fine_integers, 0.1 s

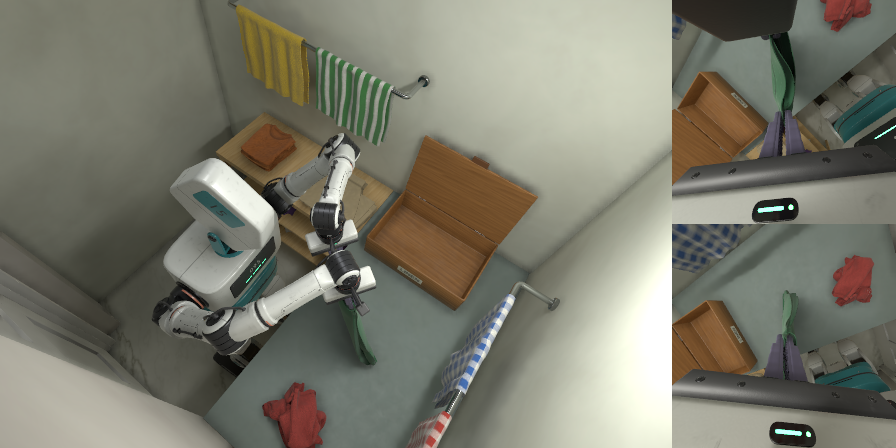R 462 45 1252, 12 13 -98, -63 -76 -17, 4. L 356 133 1251, 11 12 -99, -63 -76 -16, 6. Base. Camera 583 -324 2303, -24 45 -86, 84 54 5
46173,4476,125223,-27989,10172,-1009,422,35635,13345,125109,-28085,10184,-895,621,0,0,0

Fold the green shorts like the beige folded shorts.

45774,4082,127513,-26865,11951,-1408,112,36253,13595,127299,-27000,11975,-1398,546,-1,6,3
